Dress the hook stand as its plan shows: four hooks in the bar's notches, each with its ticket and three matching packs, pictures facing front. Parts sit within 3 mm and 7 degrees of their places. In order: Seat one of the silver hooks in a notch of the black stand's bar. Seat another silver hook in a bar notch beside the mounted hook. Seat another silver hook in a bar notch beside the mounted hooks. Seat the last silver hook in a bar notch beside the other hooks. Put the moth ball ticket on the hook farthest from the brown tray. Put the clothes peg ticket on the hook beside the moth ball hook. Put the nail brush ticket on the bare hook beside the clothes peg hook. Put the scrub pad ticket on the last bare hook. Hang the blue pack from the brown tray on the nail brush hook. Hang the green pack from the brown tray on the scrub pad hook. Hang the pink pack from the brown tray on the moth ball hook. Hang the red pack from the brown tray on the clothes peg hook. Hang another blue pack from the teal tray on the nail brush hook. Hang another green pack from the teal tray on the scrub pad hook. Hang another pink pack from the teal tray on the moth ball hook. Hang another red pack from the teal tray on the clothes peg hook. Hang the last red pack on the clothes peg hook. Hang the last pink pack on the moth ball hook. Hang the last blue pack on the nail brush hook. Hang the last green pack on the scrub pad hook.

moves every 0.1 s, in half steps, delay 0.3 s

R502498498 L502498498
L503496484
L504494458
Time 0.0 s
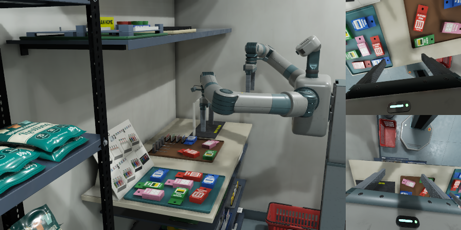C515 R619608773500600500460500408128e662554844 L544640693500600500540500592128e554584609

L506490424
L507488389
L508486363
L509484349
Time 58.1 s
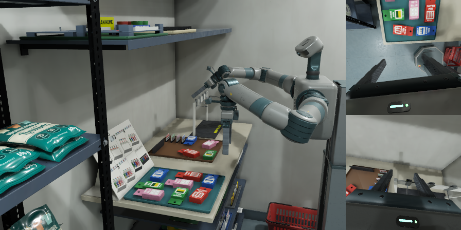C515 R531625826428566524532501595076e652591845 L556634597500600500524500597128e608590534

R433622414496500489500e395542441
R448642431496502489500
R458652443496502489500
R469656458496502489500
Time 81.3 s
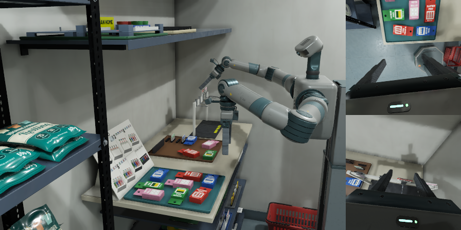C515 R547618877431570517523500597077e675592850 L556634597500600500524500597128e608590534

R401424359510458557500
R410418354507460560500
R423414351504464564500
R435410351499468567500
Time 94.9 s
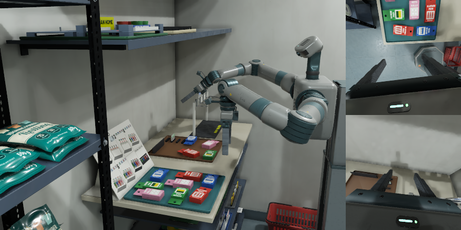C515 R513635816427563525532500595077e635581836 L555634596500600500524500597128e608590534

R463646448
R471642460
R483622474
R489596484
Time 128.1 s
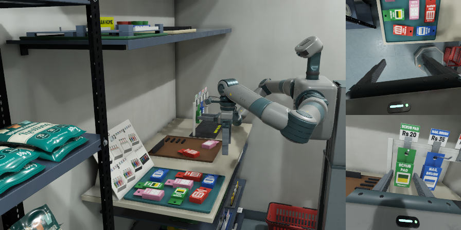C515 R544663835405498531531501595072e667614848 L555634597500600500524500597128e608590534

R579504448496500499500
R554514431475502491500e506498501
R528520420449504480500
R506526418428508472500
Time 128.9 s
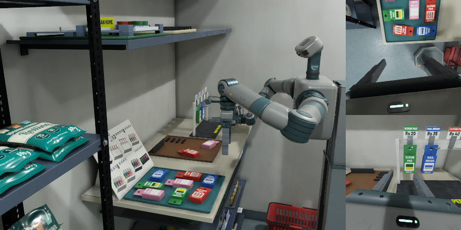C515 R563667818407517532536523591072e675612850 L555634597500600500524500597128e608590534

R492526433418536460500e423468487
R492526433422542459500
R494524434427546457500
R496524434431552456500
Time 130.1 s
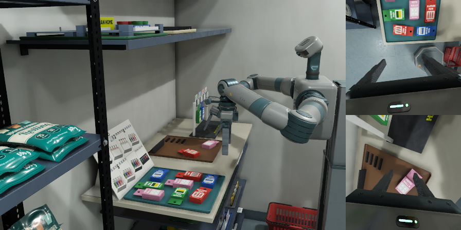C515 R558679788464592513591538485072e641603840 L555634596500600500524500597128e608590534

R488512437487534473500
R490508455
R495502475
R500500492
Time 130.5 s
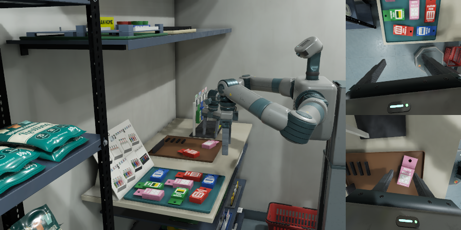C515 R556681775496600502584505446072e622604829 L555634596500600500524500597128e608590534

R502498498500500500500
R502500502
hold
hold
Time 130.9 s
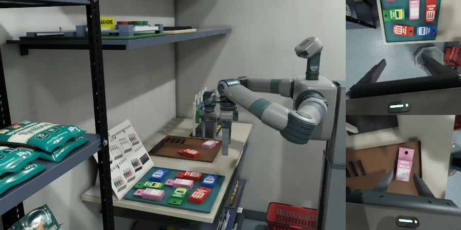C515 R555682771500600500581500442072e619605826 L556634596500600500524500597128e608590534

R502520502
R504540503
R504556503
R504556501
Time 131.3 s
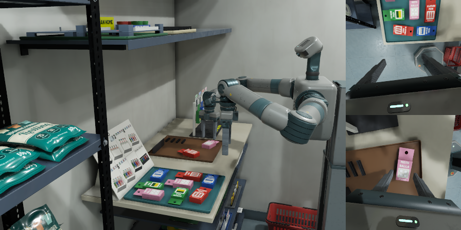C515 R555682771500600500581500442072e619605826 L555634596500600500524500597128e608590534

R502550500
R502540500
R502528500
hold
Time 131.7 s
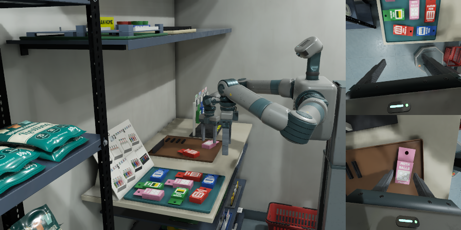C515 R555691771500600500581500442072e619610826 L555634596500600500524500597128e608590534

hold
R504500501500500500497
hold
hold
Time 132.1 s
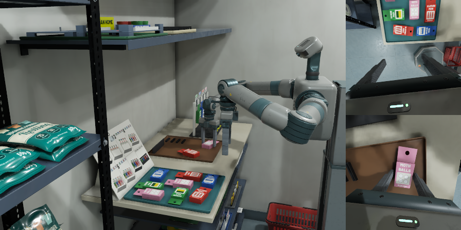C515 R555695771500600500581500442072e619612825 L555634596500600500524500597128e608590534

R502498500500500500497
hold
R502498502500500500497
hold
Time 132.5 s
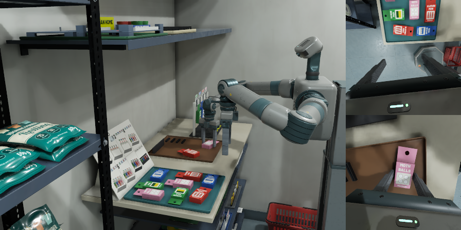C515 R555695771500600500581500442066e619612825 L555634596500600500524500597128e608590534

R502498502500500500497
hold
R502498500500500500497
hold
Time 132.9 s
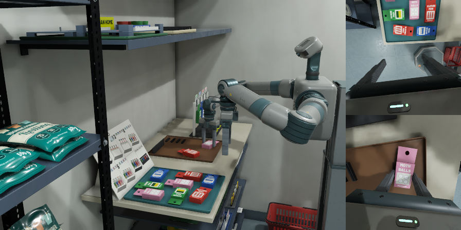C515 R555695771500600500581500442063e619612825 L555634596500600500524500597128e608590534

R502498500500500502497
hold
hold
hold
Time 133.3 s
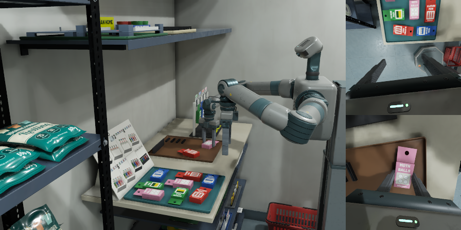C515 R555695771500600500581500442057e619612825 L555634596500600500524500597128e608590534

hold
R504474501e496480499
R505448505
R509422526
R518414554
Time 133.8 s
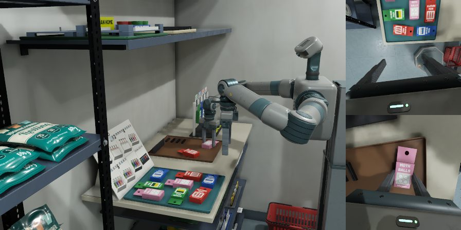C515 R555695771500600500581500442057e619612825 L555634596500600500524500597128e608590534

R531420593501500504500
R538432621504500511500
R535450635510502531500
R528460632517500550500
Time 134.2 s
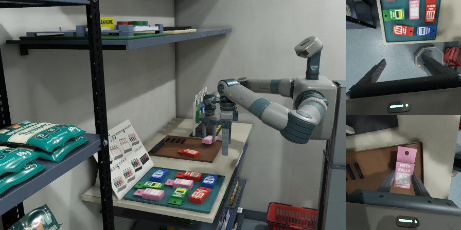C515 R556686774499600500581501442057e622606828 L555634596500600500524500597128e608590534

R522468620522500565500e659494573
R517468611525500574500
R517468605528496575500
R515468603531490573500
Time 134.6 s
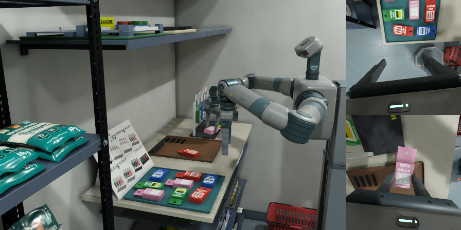C515 R561676797481598506579519442057e646602843 L555634597500600500524500597128e608590534

R516466599540480569500
R516468597549472562500
R517468591559466554500
R518468585564466549500
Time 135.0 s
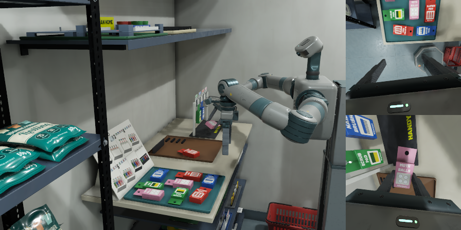C515 R563672812448583518567553448057e667603849 L556634596500600500524500597128e608590534

R520470579567468543500
R520470577567474541500
R520472575570478540500
R522472576572484538500
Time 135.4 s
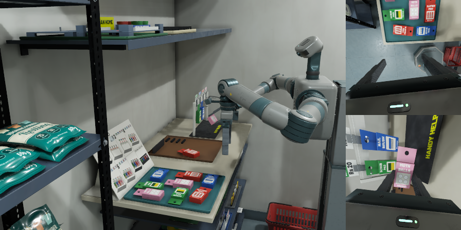C515 R565667827421555528551583478057e688605851 L556634597500600500524500597128e608590534

R527472581577486533500
R533470596587488523500
R539474613597490506500
R546478631604492489500
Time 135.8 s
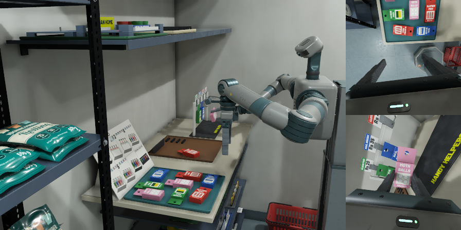C515 R568663840409525532532593518057e698606850 L556634597500600500524500597128e608590534

R550484642606496476500
R553488651608498468500
R551494650604500465500
R551502648593502469500
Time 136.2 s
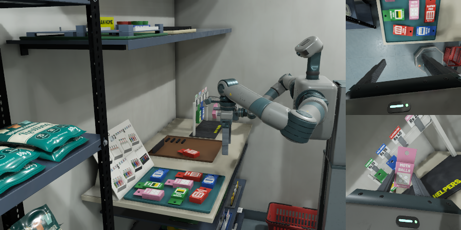C515 R575659860405501532524569569057e705604850 L556634597500600500524500597128e608590534

R546510633572502475500
R539516607546502484500
R527516574
R515510539
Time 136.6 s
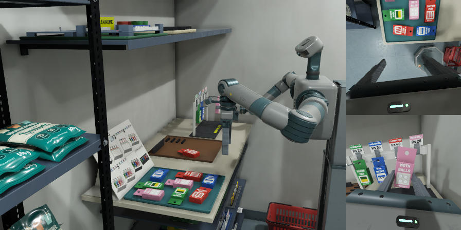C515 R583659884405500531531516594057e709602849 L556634597500600500524500597128e608590534

R507502518502502498500
hold
hold
hold
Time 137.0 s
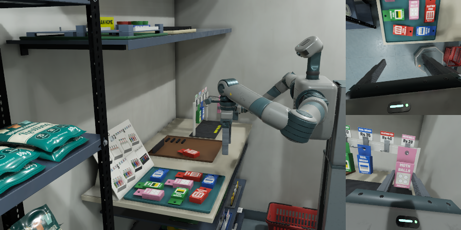C515 R587661897405500532532501595057e707603849 L556634597500600500524500597128e608590534

hold
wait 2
R501496496
hold
hold
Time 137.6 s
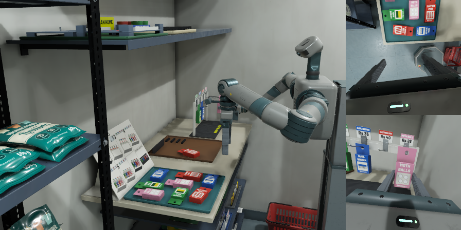C515 R587661897405500532532500595057e707603849 L556634597500600500524500597128e608590534

hold
R485500503502498502500
R468500508501498504500
R455502514
R452500515
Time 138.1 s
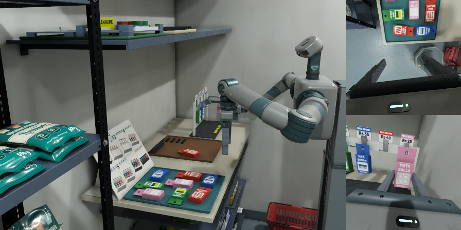C515 R586661897405500532532500595057e707603849 L556634597500600500524500597128e608590534

R452502515502500502500e455520504
R450502517e446520504
R446500516
R442500517
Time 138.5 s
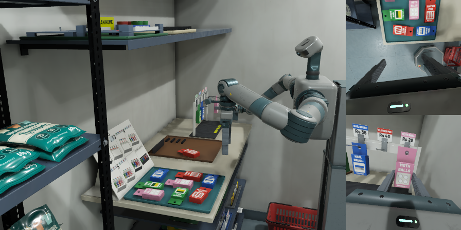C515 R580662899405499531531500595057e702606850 L555634597500600500524500597128e608590534

R442498517
R444498516
R461500513
R480502506
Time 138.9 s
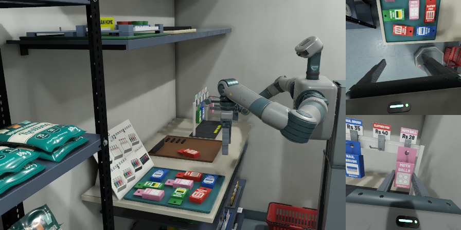C515 R569663902405498531531500595057e692610850 L556634597500600500524500597128e608590534

hold
hold
R502498500
hold
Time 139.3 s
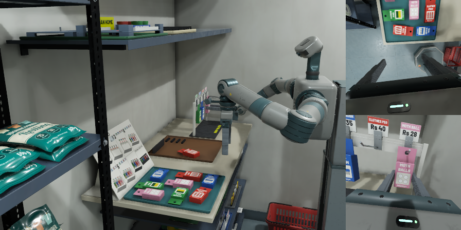C515 R564663904405498531531500595057e687613850 L555634597500600500524500597128e608590534

hold
hold
R500496498
R500496498498500498500
